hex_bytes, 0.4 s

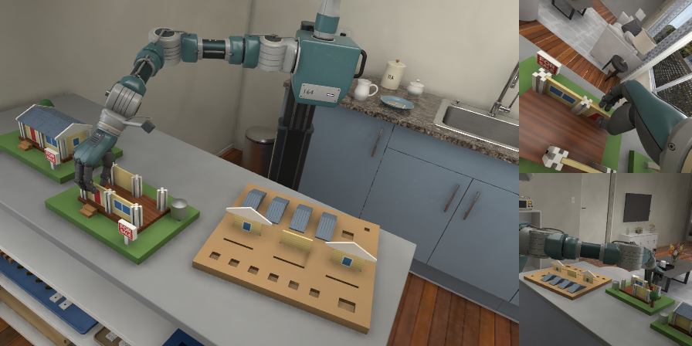R -327 583 780, -2 100 -3, -50 -4 -86, 17, tips 15 30 124, 24 63 125, 7 63 125, -10 41 65, -22 39 59. Base. Camera 1538, 8 53 85, 99 -15 0

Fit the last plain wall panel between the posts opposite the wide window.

A2E7346037FD8067E4D0C800800800800800800800800800800800800800800800800800800
